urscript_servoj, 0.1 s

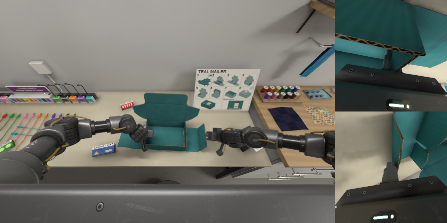R joints 45 53 -95 108 -12 -32 106, 450 -236 64, 45 37 -81, -14 93 35, 0. L joints 48 25 -91 94 -46 -58 132, 479 138 23, 43 -2 -91, 4 100 0, 3. Torso joints 940. Base. Head 0 55. Camera 122 0 785, 57 0 -82, 0 -100 0
servoj([0.7801, 0.9300, -1.6535, 1.8875, -0.2063, -0.5518, 1.8519]) # right
rq_move(255) # right
servoj([0.8413, 0.4417, -1.5967, 1.6385, -0.8115, -1.0178, 2.2952]) # left
rq_move(249) # left
set_torso([0.940])
set_base([0.000, 0.000, 0.0000])
set_head([0.0006, 0.9608])

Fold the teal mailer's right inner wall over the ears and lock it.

servoj([0.7332, 0.8916, -1.6520, 1.7744, -0.1469, -0.4044, 1.7955]) # right
servoj([0.8413, 0.4386, -1.6003, 1.6342, -0.8032, -1.0157, 2.2889]) # left
rq_move(254) # left
set_base([0.000, 0.000, -0.0001])
